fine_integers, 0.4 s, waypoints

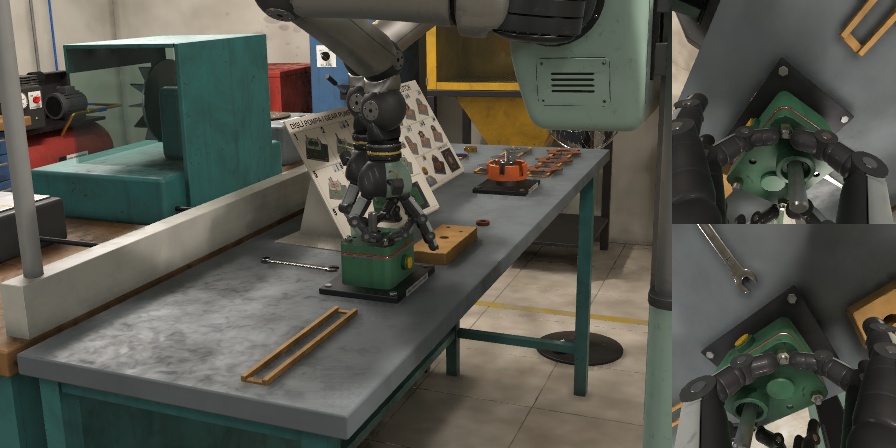R 461 -106 93, 1 -1 -100, -50 -87 0, 10, tips 0 -15 129, 23 82 144, 0 12 130, -23 85 142. L 390 -8 93, 1 0 -100, 84 54 1, 9, tips 0 15 129, 23 -80 144, 0 -12 130, -23 -81 144. Base. Camera -187 1353 511, 43 -87 -25, -90 -43 -4
46098,-10570,9340,30295,-8117,124,958,0,-1514,12871,2303,8159,14367,0,1214,13012,-2303,8458,14179,39038,-778,9315,15052,27530,105,945,0,1511,12869,2303,-7967,14443,0,-1204,12989,-2303,-8088,14445,0,0,0

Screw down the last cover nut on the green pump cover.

46125,-10608,9351,30505,-7308,100,1488,0,-1787,12872,2303,9151,13773,0,1503,13010,-2303,9299,13684,38956,-768,9226,14297,27849,156,1500,0,1730,12873,2303,-8764,13995,0,-1423,12986,-2303,-8670,14057,-6,-1,-2
